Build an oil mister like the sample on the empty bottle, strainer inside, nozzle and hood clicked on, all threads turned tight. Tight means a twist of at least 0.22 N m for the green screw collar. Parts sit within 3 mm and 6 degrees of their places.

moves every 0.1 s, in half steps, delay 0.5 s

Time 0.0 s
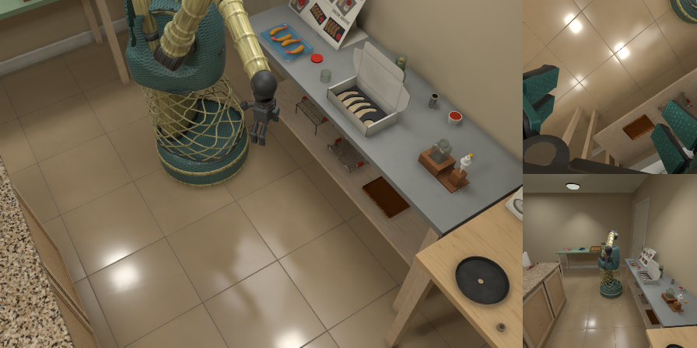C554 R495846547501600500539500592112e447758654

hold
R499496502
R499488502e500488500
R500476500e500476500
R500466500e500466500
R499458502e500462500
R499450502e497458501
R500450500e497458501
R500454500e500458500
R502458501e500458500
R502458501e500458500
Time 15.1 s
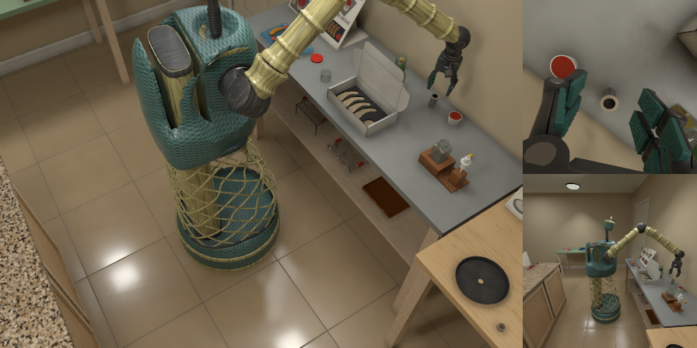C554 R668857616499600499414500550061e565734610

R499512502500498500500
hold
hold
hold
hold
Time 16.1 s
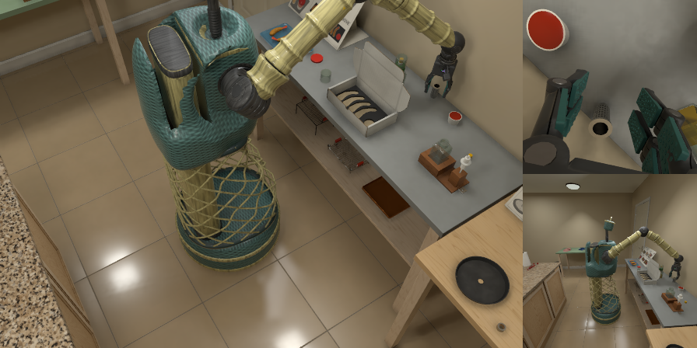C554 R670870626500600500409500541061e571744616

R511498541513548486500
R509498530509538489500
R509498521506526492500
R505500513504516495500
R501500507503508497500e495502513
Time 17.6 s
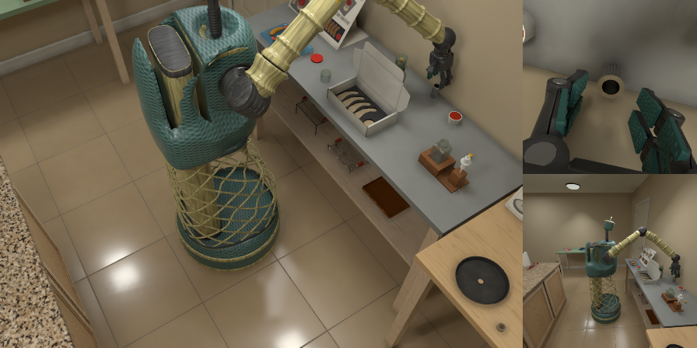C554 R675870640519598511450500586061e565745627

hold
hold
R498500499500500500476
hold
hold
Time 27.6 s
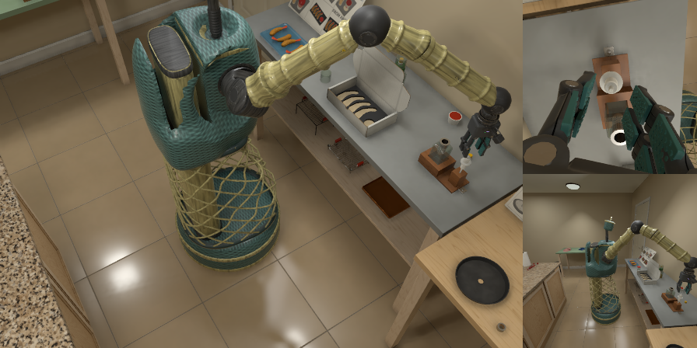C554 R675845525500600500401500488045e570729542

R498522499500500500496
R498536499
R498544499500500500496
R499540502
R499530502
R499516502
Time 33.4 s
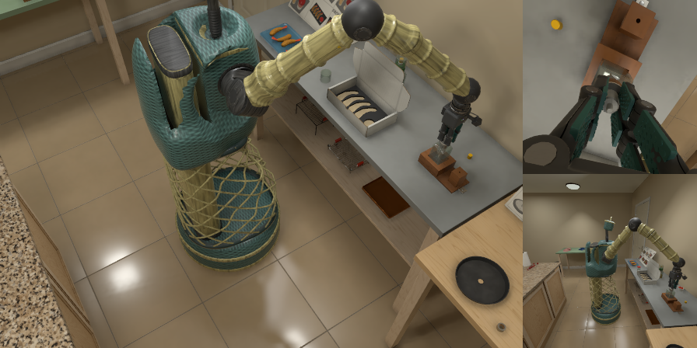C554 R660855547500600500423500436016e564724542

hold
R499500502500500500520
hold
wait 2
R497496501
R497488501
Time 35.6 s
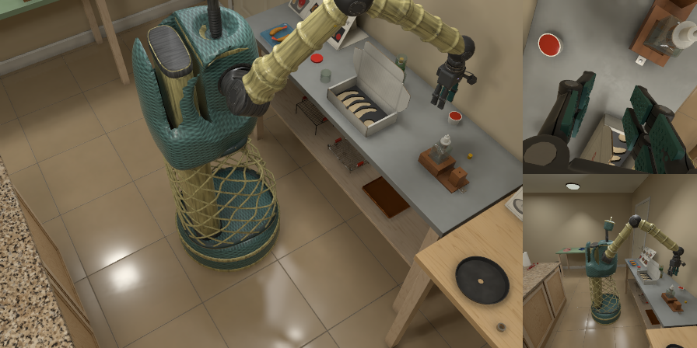C554 R658839583500600499427500432047e559717563

R453494597502496501500
R449494596502494501505e471490553
R446492597500494500500
R446492597500494500503
R447492595502494501500
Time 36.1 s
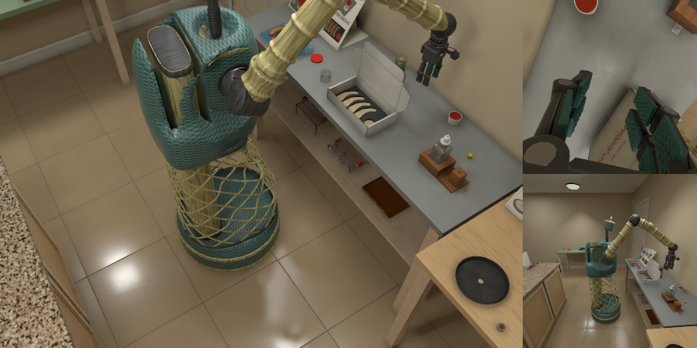C554 R649837613500600499431500428053e553714579

R448492593502494501500e469496548
R445492594e465498552
R444492598500496500505e466500549
R443492595500494500500e469502548
R444494591e469502548
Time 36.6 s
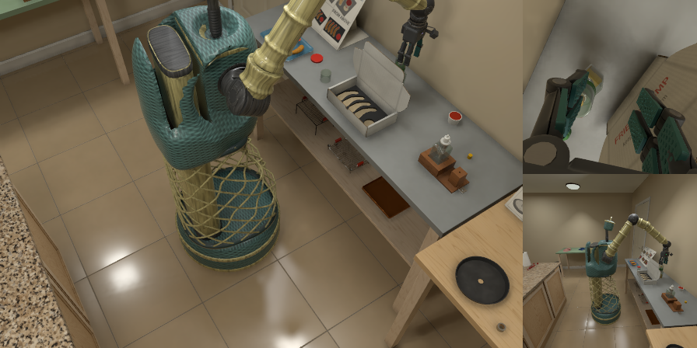C554 R634836640501600499434500425062e545711594

R444498591502496501500e470506546
R441506593502494501505e472510547
R446530581502494501500e492516540
R454558568502494501500e521524528
R467584551e532532531
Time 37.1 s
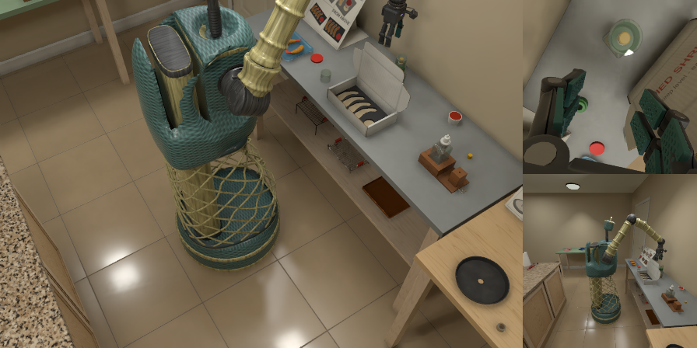C554 R619834666501600499438500421067e535711608

R478596536502496501500e541538532
R483604525500496500500e555544523
R489606517500496500500
R494598508
R497586503503498499500
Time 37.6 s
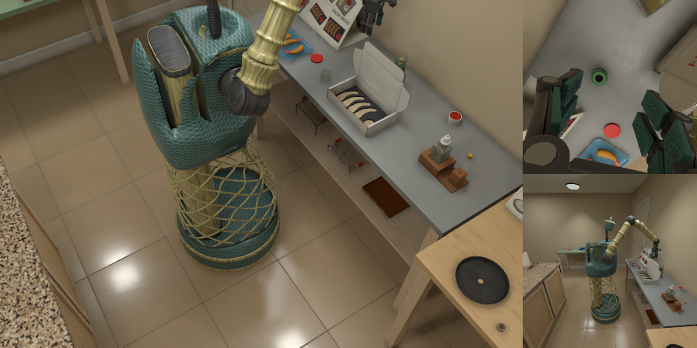C554 R604840689500600500442500418072e531715620

R497566501
R498546499500498500500
R500528500
R500516500
R500506500
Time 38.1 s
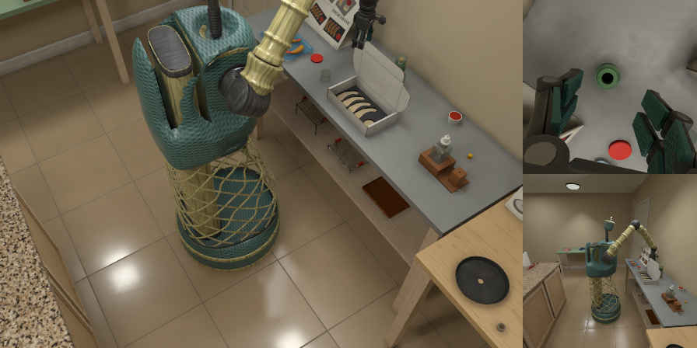C554 R600868696500600499445499417072e543727629

hold
hold
R502508501
R504518502500500500497
R506530500
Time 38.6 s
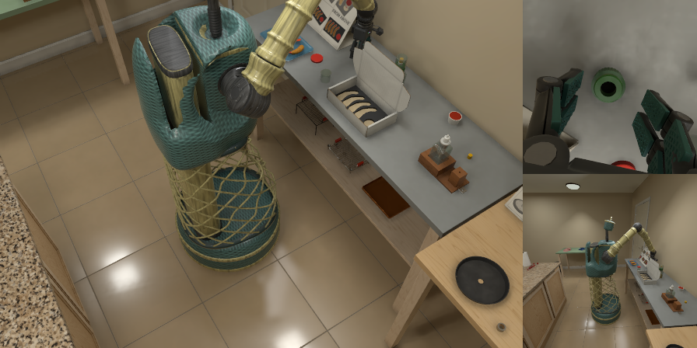C554 R600880696500600500446500416072e548733633

R504536500500500500495e509522515
R502532501e505518515
R500522500
R500512500
R500508500
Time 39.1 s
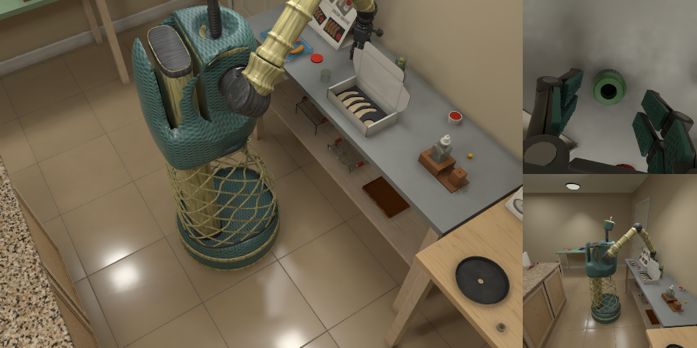C554 R600882696500600500446500416072e549735634

hold
hold
R500500500500500500469
R500500500
hold
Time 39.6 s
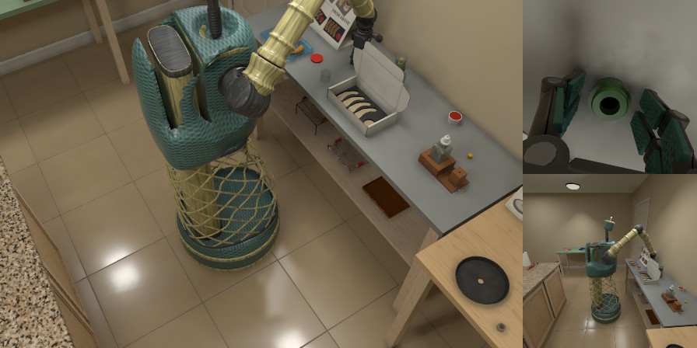C554 R601890696500600500446500416067e551739637

hold
hold
hold
R498484499
R498464499
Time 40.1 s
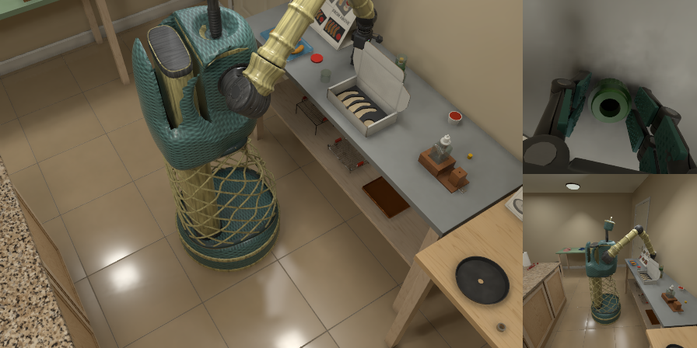C554 R601890696500600500446500416045e551740637

R500434500
R502412496
R505398493500500500500e469446461
R508394490e470448459
R513394486500498500500e474450454
R519396480e480456450
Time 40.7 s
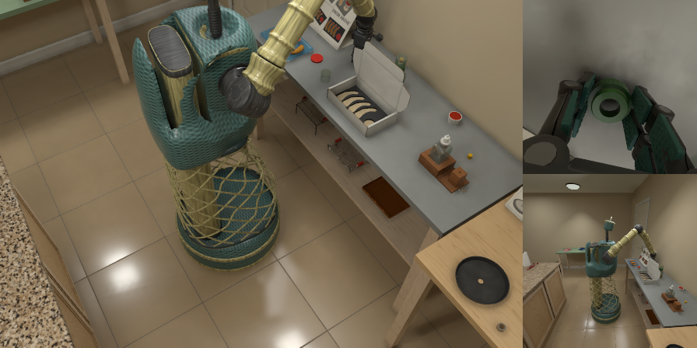C554 R601886696500600500446500416045e550737636

R528402469e488462447
R539410460499498502500e495468444
R552428448
R563450433
R567474424
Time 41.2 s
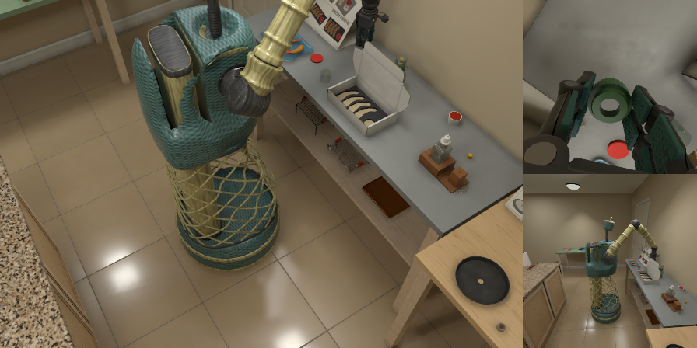C554 R603859694501600500446501416045e542723624

R567488418500498500500
R563496412e529500447
R556496409498498499500
R550494406
R545494404498498499500
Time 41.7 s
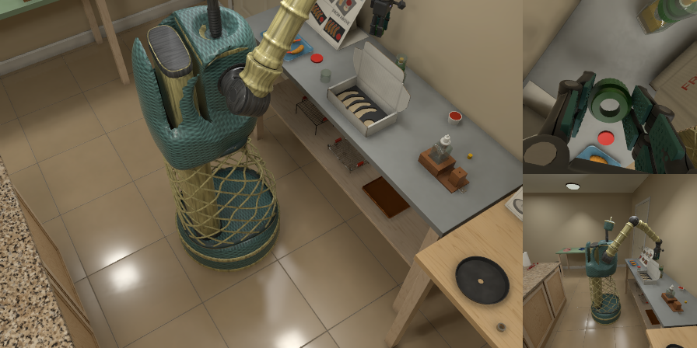C554 R615837681500600500447500415045e543715608

R540494400
R536494398500498500500
R532494398e507494438
R530494398
R528494397498498499500
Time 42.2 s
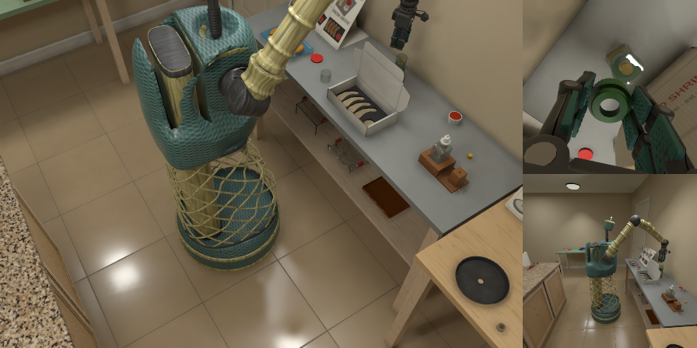C554 R631835657500600500449500414045e551715592

R526494398
R526494396
R525494395498498499500
R525494395
R524494397500498500500e497506440
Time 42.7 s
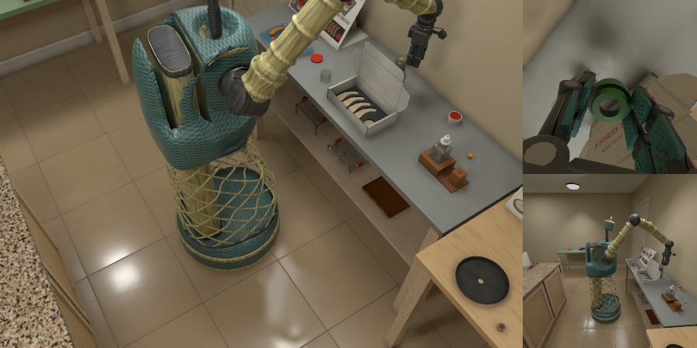C554 R642834628500600501450501413045e554714573

R523494395
R523494395
R523494395498498499500
R521496394
R518496395
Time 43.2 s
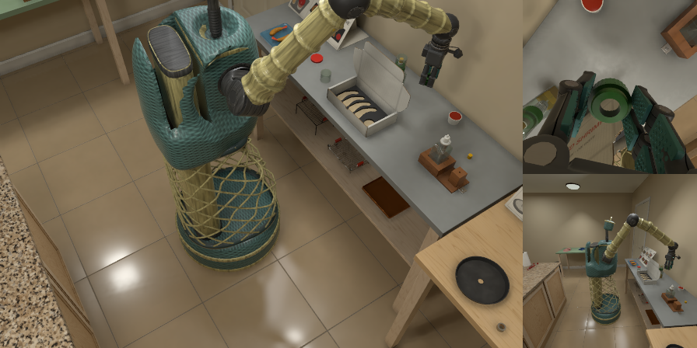C554 R649832599500600500452500412045e555715553

R517500397
R515524409498498499500
R514550426
R509568458
R503570484e529522499
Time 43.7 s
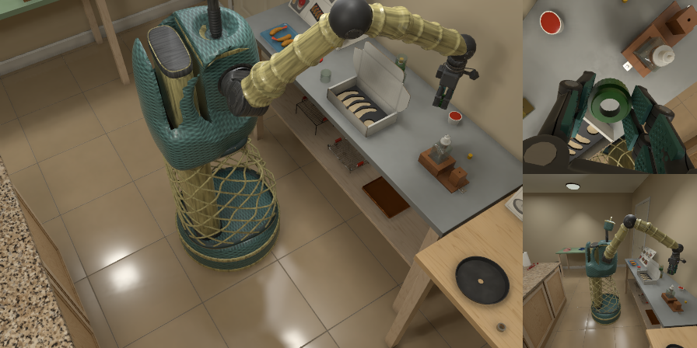C554 R656831569500600501453501412045e554718535

R498558499e526516506
R498540504500500500500e518514503
R499524502e512510503
R499514502
hold
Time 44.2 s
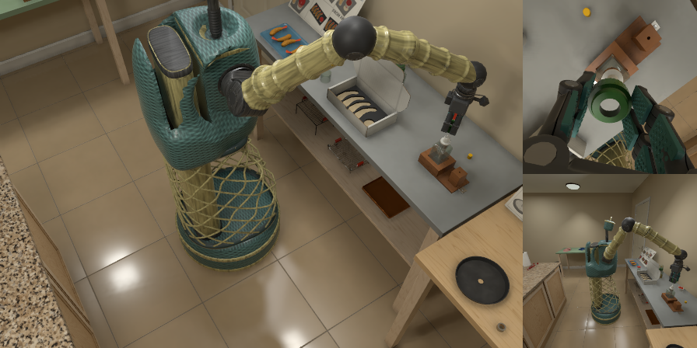C554 R660841547500600500454500411045e557724522

R497500501
hold
hold
R499502502
R499506502
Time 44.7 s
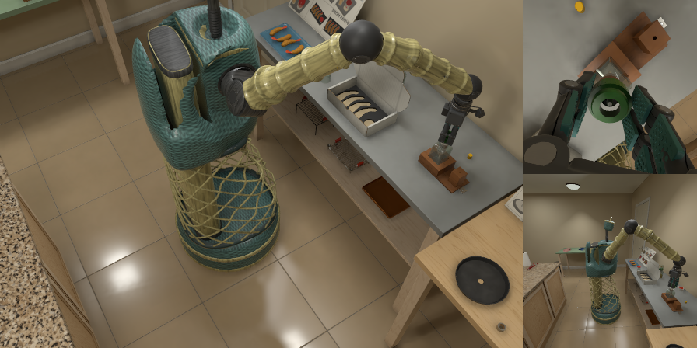C554 R660852547500600500454500411045e562728523

R499508502
R499510502
R499510502
R497514501
R499512502
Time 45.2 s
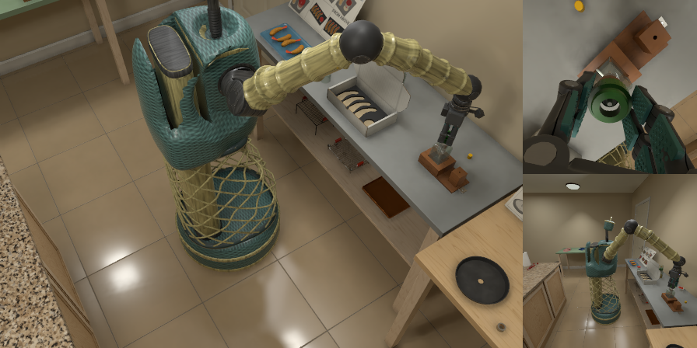C554 R660852547500600500454500411045e562728523

R497510501
R497512501
R499514502
R500516500
hold
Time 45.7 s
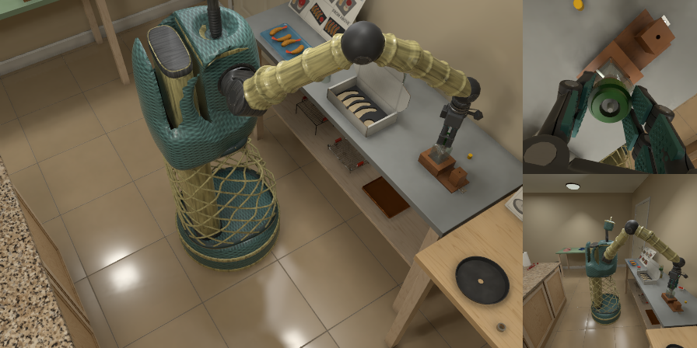C554 R660855547500600500454500411045e563729523

hold
R497504501
R498494499
R498490499
hold
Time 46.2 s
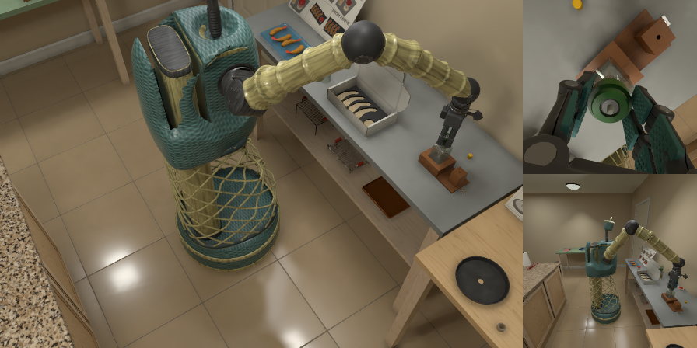C554 R660855547500600499454499411045e564729524

R497498501
R497504501
R500508500
R500510500
R499510502
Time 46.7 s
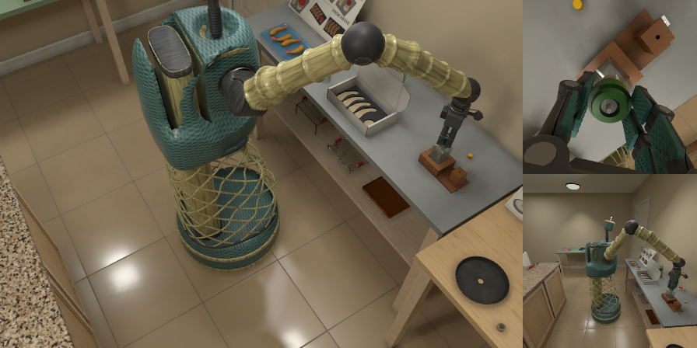C554 R660854547500600500454500411045e563729523

R497510501
hold
hold
R500506500
hold
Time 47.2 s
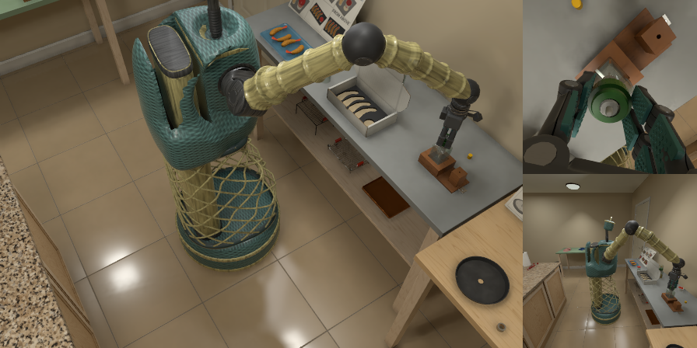C554 R660856547500600500454500411045e563729523

R499506502500504500500
R497506501500526500500
R497506501502554501500
R497506501500582500500
R497506501500600500500
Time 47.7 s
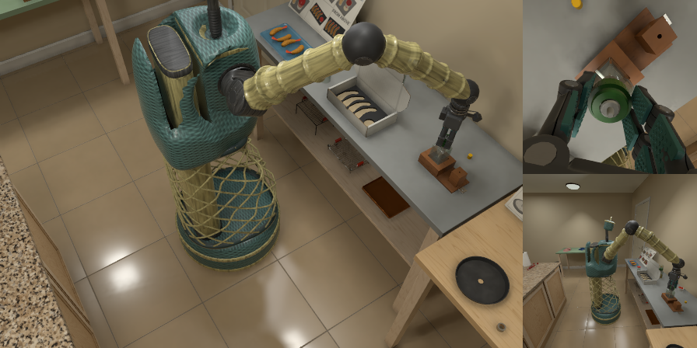C554 R660857547500600500454500411045e564730523

R498506499500608500500e508482588
R498506499500608500500
R498506499500612500500
R498506499500610500500
R498506499500610500500e513504597
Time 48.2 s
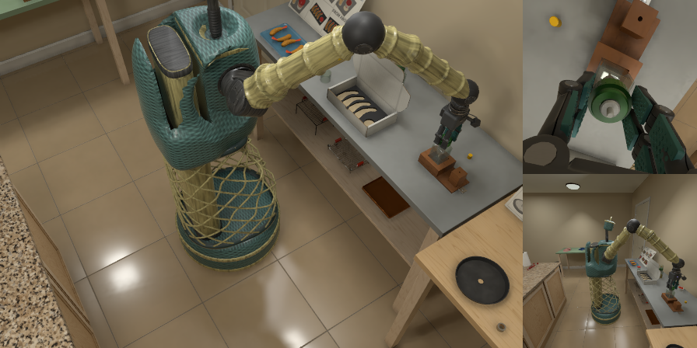C554 R659857547500600500418500443045e564727532

R498508499497610501500
R500508500497610501500
R498506499499608502500
R499506497500610500500
R498506499497610501500e515530593
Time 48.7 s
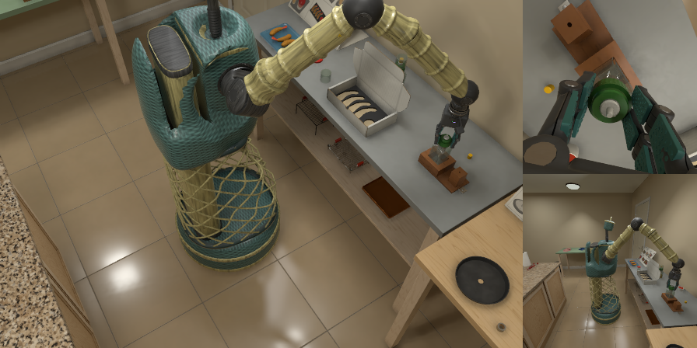C554 R659857547500600501409500541045e566723554

R498506499497610501500
R498506499497610501500
R497506497499610502500e516544585
R497506497499608502500
R498506499497610501500
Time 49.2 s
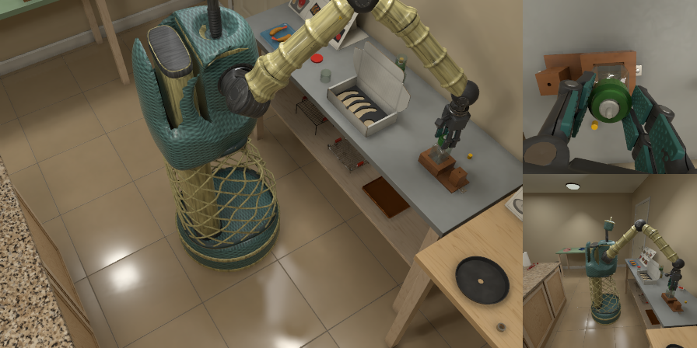C554 R660857547501600501489499599045e569726578

R498506499497610501500
R497506497497610501500e516556570
R499506497499608502500
R498506499498608504500
R496506498498610504500e513558551
